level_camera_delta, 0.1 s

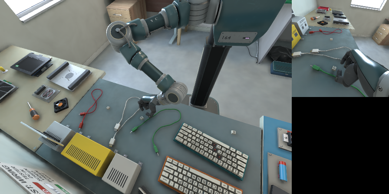R -78 599 337, -36 88 -31, -65 0 76, 10, tips 17 29 106, 18 65 108, 6 43 74, -10 40 66, -21 40 60. Base. Camera 629, -10 80 59, 99 12 0

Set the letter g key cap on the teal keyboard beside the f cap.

R495505496500501501501t500500500i500500500m500500500r500500499l500500500 B500500500
